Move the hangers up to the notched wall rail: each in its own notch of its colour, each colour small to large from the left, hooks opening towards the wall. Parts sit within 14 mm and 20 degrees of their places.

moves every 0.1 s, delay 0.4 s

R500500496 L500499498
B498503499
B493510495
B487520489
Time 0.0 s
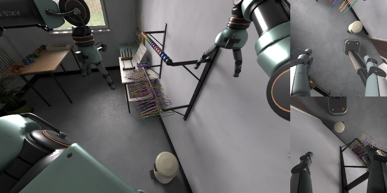C543 R577556351500600500414500551126t500425646i512574647m488574647e566524276 L454567344500600499586500449126t500575645i512426647m488426647e393512292 E530543

B481529484
B475538480
R493498496 B470545477
B467550474
B466552472
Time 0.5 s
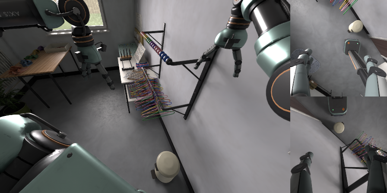C543 R576557351499600499414499551126t500425646i512574647m488574647e565524276 L453566344499600499586500449126t500575645i512426647m488426647e392512292 E530543

B465555471
B466554471
B469549474
B471544476
B475538480
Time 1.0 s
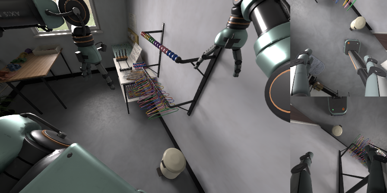C543 R577556351500600500414500551126t500425646i512574647m488574647e569525278 L454567344500600499586499449126t500575645i512426647m488426647e396512292 E530543

B479531483
B486521488
B492512493
hold
B501503500
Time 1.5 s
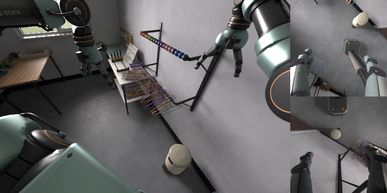C543 R578556351500600500414500551126t500425646i512574647m488574647e570525277 L454567344500600499586499449126t500575645i512426647m488426647e397511292 E530543

B502507499
B502512498
B503516497
B503521497
B504526496
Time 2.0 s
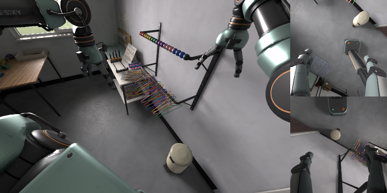C543 R578557351499600500414500551126t500425646i512574647m488574647e566525276 L454567344500600499586500449126t500575645i512426647m488426647e394510292 E530543

B505530495
B506532494
B507536494
B508540493
B508544492
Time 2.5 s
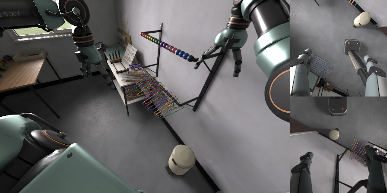C543 R577556351500600500414500551126t500425646i512574647m488574647e567525276 L454567344500600500586499449126t500575645i512426647m488426647e394512292 E530543

B508546492
B509549492
B510553491
B511556490
B511558490
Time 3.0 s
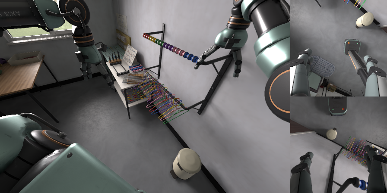C543 R577557351499600500414500551126t500425646i512574647m488574647e567525275 L454567344500600499586500449126t500575645i512426647m488426647e394512291 E530543

B512561490
B512562489
B512565488
B512567488
B513569488
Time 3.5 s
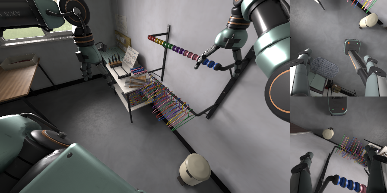C543 R577556351500600500414500551126t500425646i512574647m488574647e568525275 L454567344500600499586500449126t500575645i512426647m488426647e395512291 E530543

B513569489
B513569488
B514572488
B514572487
B514571488
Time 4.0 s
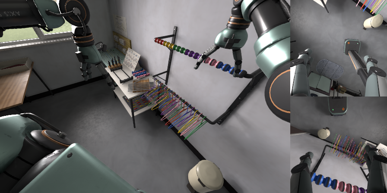C543 R577556351500600500414500551126t500425646i512574647m488574647e569525274 L454567344500600499586500449126t500575645i512426647m488426647e396512290 E530543

B514571488
B513571488
B513571487
B513569488
B513569488
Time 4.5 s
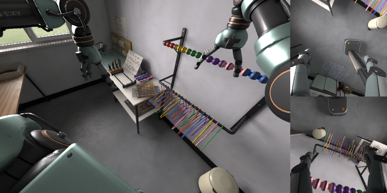C543 R577556351500600500414500551126t500425646i512574647m488574647e569525274 L454567344500600499586500449126t500575645i512426647m488426647e396512290 E530543

B513568488
B513566489
B513565489
B512562489
B512562489
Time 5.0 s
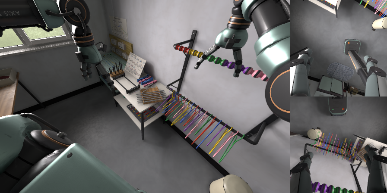C543 R577556351500600500414500551126t500425646i512574647m488574647e569525274 L454567344500600499586500449126t500575645i512426647m488426647e396512290 E530543

B511558490
B510555491
B509552491
B509550491
B509547492
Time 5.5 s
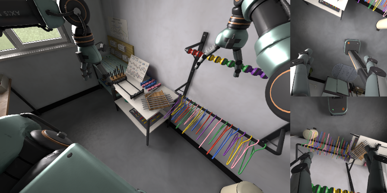C543 R577556351500600500414500551126t500425646i512574647m488574647e569525274 L454567344500600499586500449126t500575645i512426647m488426647e396511290 E530543

B508542493
B507539493
B507536494
B506533494
B505529495
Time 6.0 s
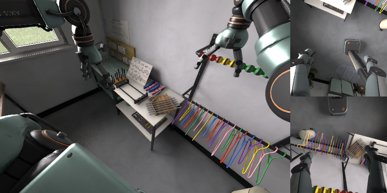C543 R577556351500600500414500551126t500425646i512574647m488574647e568525275 L454567344500600499586500449126t500575645i512426647m488426647e395511290 E530543

B504525496
B504521497
B503516497
B503512498
B502507498
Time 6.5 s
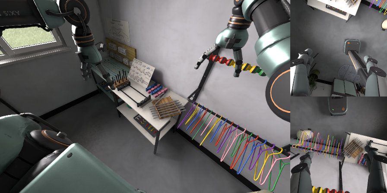C543 R577556351500600500414500551126t500425646i512574647m488574647e568525275 L454567344500600499586500449126t500575645i512426647m488426647e395511291 E530543

B501504499
hold
hold
hold
hold
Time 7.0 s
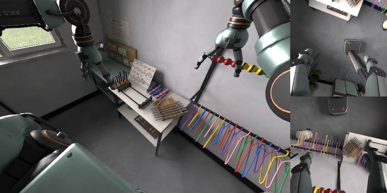C543 R577556351500600500414500551126t500425646i512574647m488574647e567525276 L454567344500600499586499449126t500575645i512426647m488426647e394511292 E530543

hold
hold
hold
hold
hold
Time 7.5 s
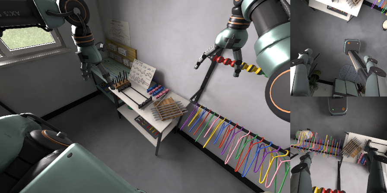C543 R577556351500600500414500551126t500425646i512574647m488574647e566525276 L454567344500600499586500449126t500575645i512426647m488426647e393512293 E530543

hold
E489497
E465489
E433478
E401467
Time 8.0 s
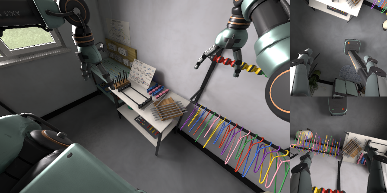C543 R577556351500600500414500551126t500425646i512574647m488574647e566525276 L454567344500600499586500449126t500575645i512426647m488426647e393512293 E530543

E376458
E363454
E362454
E375459
E400467
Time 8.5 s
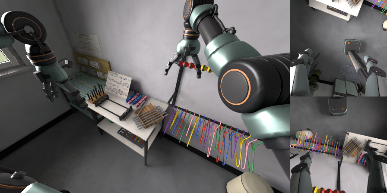C537 R537558367500600500403500523126t500425646i512574647m488574647e549527293 L422569324500600499597500477126t500575645i512426647m488426647e379514256 E513537

E435479
hold
hold
hold
hold
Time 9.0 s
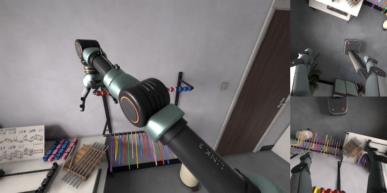C525 R444563358500600500410500457126t500425646i512574647m488574647e500532307 L380573252501600500590500543126t500575645i512426647m488426647e389519173 E474524

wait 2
R498501509502500505500t500501500i500499500m500499500e499513507
R494502520505501510500t500510500i500490500m500490500e498528515
R495504528507502513500t500512500i500488500m500488500
R500507531508503514500t500511499i500489499m500489499
R507510531509505515500t500508499i500490499m500490499
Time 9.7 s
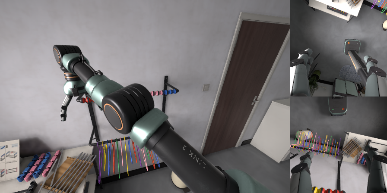C523 R434564353500600500413500450126t500425646i512574647m488574647e494532307 L379574243501600500587500550126t500575645i512426647m488426647e394519165 E470523

R513512529510506515500t500506500i500489500m500489500
R518514526511507514500t500505500i500488500m500488500
R523517526511509513500t500506500i500488500m500488500
R529522525511510512500t500507500i500488500m500488500
R533525524511510510500t500508500i500488500m500488500
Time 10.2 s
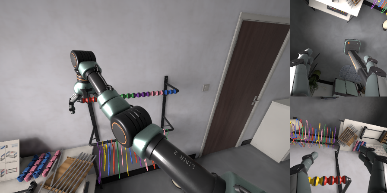C523 R432567368477597513412486454102t500439645i512558647m488558647e494556316 L379574243501600500587500550126t500575645i512426647m488426647e394519164 E470523

R537529523512510509500t500509500i500488500m500488500
R539529520512510507500t500509500i500488500m500488500
R541531518512511505500t500509500i500488500m500488500
R541531515513511504500t500509500i500488500m500488500
R542532513513510502500t500512500i500488500m500488500
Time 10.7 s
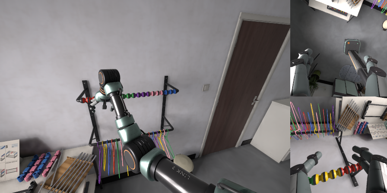C523 R444579384460584537410473465074t500449646i512541647m488541647e500587318 L379574243501600500587499550126t500575645i512426647m488426647e394519165 E470523

R543531511513509500500t500512500i500493500m500493500
R543530508514508499500t500512500i500495500m500495500
R544529505515507498500t500512500i500496500m500496500
R545528501516506497500t500506500i500499500m500499500
R545526497517505495500t500506498i500493498m500493498
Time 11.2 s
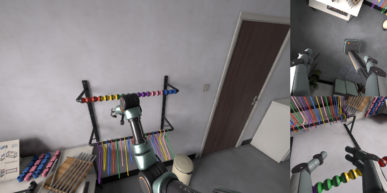C523 R466596394463568563407472476042t500464646i512523647m488523647e514615310 L379574243501600500587500550126t500575645i512426647m488426647e393519164 E470523

R541521492517503494500t500503500i500499500m500499500
R536517487517501494500t500505499i500497499m500497499
R528511485515499494500t500511497i500493498m500493498
R521507486512498495500t500501500i500501500m500501500
R512503492507499497500t500499501i500503501m500503501
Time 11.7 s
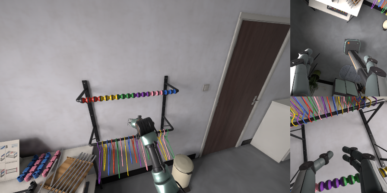C523 R489611396475548584403483480021t500478645i512516646m488516646e535635295 L379574243501600500587500550126t500575645i512426647m488426647e393519165 E470523

hold
hold
R500500500
hold
hold
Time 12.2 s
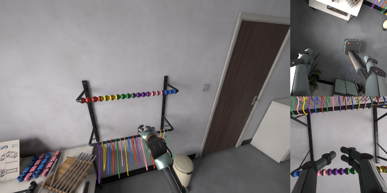C523 R503617390477529593403498477013t500484644i512514646m488514646e553642280 L379574243501600500587500550126t500575645i512426647m488426647e393519165 E470523

R503499498
R503498498
hold
R502499499
hold
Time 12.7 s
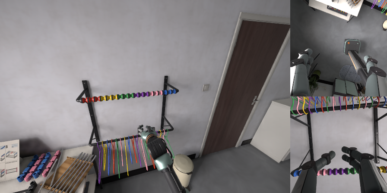C523 R503617390478529593403498477015t500483645i512516646m488516646e553642280 L379574243501600500587500550126t500575645i512426647m488426647e393519165 E470523

hold
hold
R501502499 L502502499
R501506500e500507501 L502506499e500506501
R501510500e500512502 L501510499e502510501
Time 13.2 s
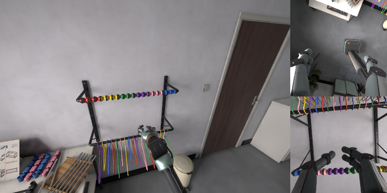C523 R503617390478529593403498477015t500483645i512516646m488516646e554642279 L379574243501600500587500550126t500575645i512426647m488426647e393519165 E470523

R501514500e500516502 L501514499e502513501
R501516499e500518501 L501516499e501516501
R502521499e500521500 L502521499e499521500
R501524499e501521499 L502523499e497525500
R501525499e501521498 L501524499e496525500
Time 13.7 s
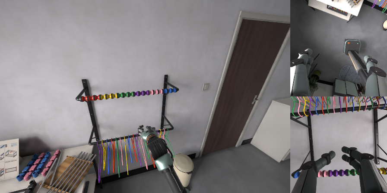C523 R503617390477529593403498477015t500483645i512516646m488516646e554641280 L379574243501600500587500550126t500575645i512426647m488426647e393518165 E470523

R501520499e500520500 L501521499e499521501
R501520499e500521501 L502521499e500520501
R502520500e500521501 L502520499e501520501
R502520500e500520501 L502519499e500520501
R501518500e500520501 L502518499e501518501
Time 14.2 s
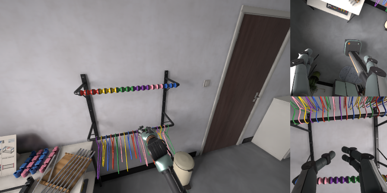C523 R503618390477529593403498477015t500483645i512516646m488516646e554641279 L378576243501600500587499550126t500575645i512426647m488426647e392520165 E470523

R501520499e500520501 L501519499e500519501
R501518499e500520501 L501518499e501518501
R501520499e500520500 L501520499e500520501
R501519499e500520501 L502519499e500519501
R501519499e500520501 L502518499e501518501
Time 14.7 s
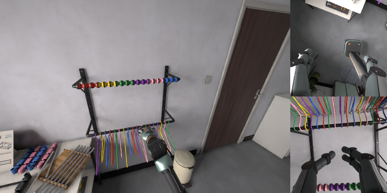C523 R503618390477529593403498477015t500483645i512516646m488516646e554641279 L379576243501600500587500550126t500575645i512426647m488426647e392520165 E470523

R501519500e500520501 L501519499e500519501
R502520500e500520501 L501520499e500520501
R501520499e501520501 L501520499e500520501
R501520499e500521501 L502519499e501519501
R501519499e500520501 L502519499e501519501
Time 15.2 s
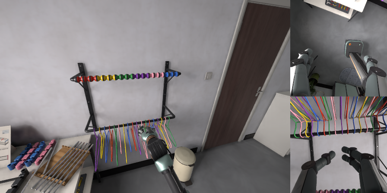C523 R503618390477529593403498477015t500483645i512516646m488516646e554641279 L379576243501600500587500550126t500575645i512426647m488426647e392520165 E470523

R501520500e500520501 L501520499e500520501
R501520500e500520501 L501520499e500520501
R501519499e500520501 L501519500e500519501
R501519499e500520500 L501519500e500519501
R501518499e500519501 L502518499e501518501
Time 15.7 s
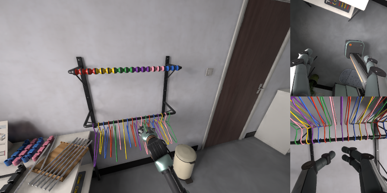C523 R503618390477529593403498477015t500483645i512516646m488516646e554641279 L379576243501600500587500550126t500575645i512426647m488426647e392520165 E470523

R501519500e500520501 L502519499e500519500
R501519500e500520501 L501518499e500519500
R501519500e501520501 L501518499e500519501
R501519499e501520501 L501519499e501519501
R501518499e500520501 L501518499e501518501
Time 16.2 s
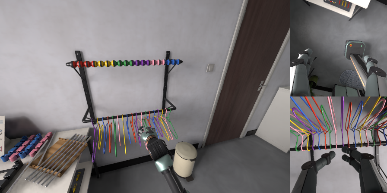C523 R503618390477529593403498477015t500483645i512516646m488516646e554641279 L379576243501600500587500550126t500575645i512426647m488426647e392520165 E470523

R501517499e500520502 L502517499e503516501
R501512500e499518504 L502512499e506511502
R502508500e500513503 L502508500e504508501
R501503499e500506501 L501504500e501504501
R501502499
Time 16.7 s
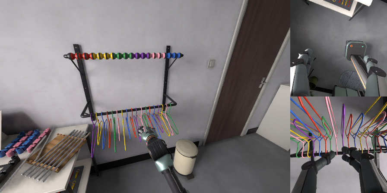C523 R503618390477529593403498477015t500483645i512516646m488516646e554641279 L378575243501600500587500550126t500575645i512426647m488426647e392520165 E470523

hold
hold
hold
R499501514501499500500
R497502528503499500500
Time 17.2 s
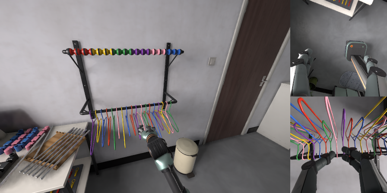C523 R503616390477529593403498477015t500483645i512516646m488516646e554642280 L379574243501600500587500550126t500575645i512426647m488426647e393519165 E470523

R496503538504499500500
R495503544504499500500
R495503546504499501500
R495503545504499501500
R495503543504499501500
R495503541504500500500
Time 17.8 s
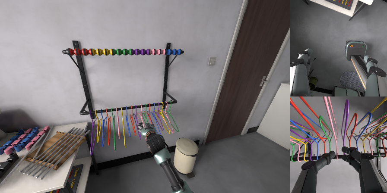C523 R502618400476526594403499476015t500483645i512516646m488516646e554640287 L379574243501600500587500550126t500575645i512426647m488426647e393519165 E470523

R495503536503500500500
R495503526502499500500
R498502514
R500500504
hold
